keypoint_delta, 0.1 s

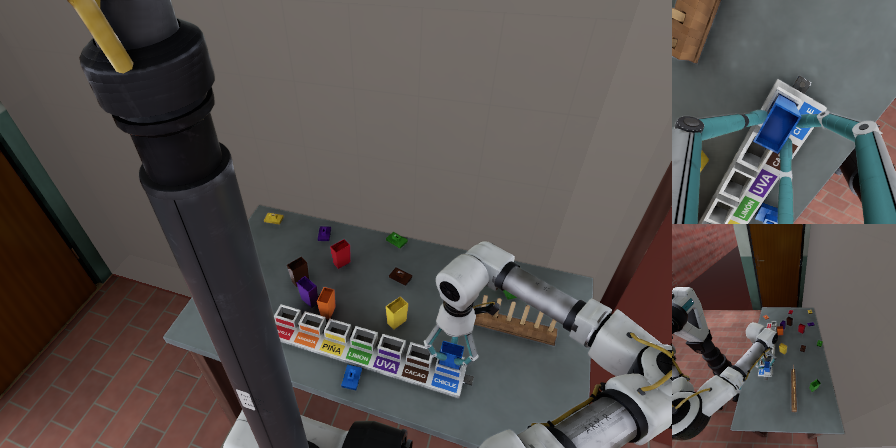R 189 1041 594, 2 100 2, -37 3 -93, 30, tips 0 -28 199, 15 11 198, -14 11 198. Base. Camera 1131, -6 70 71, 100 8 0

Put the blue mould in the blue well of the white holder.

R500507499495500487506499515t500513497i495490498m505491498
